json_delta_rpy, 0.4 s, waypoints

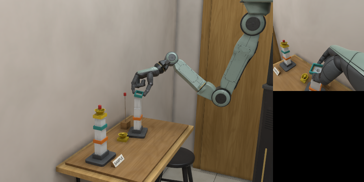R 481 391 254, -18 49 -85, 77 60 19, 23, tips 20 27 149, 20 85 150, 8 54 76, -14 52 67. Camera -685 1492 702, 71 -65 -27, -68 -74 1

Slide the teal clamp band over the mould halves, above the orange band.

{"arm": {"position": {"x": 8.3, "y": 5.1, "z": -3.4}, "rotation": {"roll": -2.3, "pitch": 3.2, "yaw": -0.8}, "grip": 0.07, "thumb": {"thumb_x": 0.7, "thumb_y": 7.6, "thumb_z": -1.2}, "index": {"index_x": 0.8, "index_y": -7.6, "index_z": -1.2}, "middle": {"middle_x": 0.0, "middle_y": 0.1, "middle_z": 0.0}, "ring": {"ring_x": 0.0, "ring_y": -0.8, "ring_z": 0.4}}}
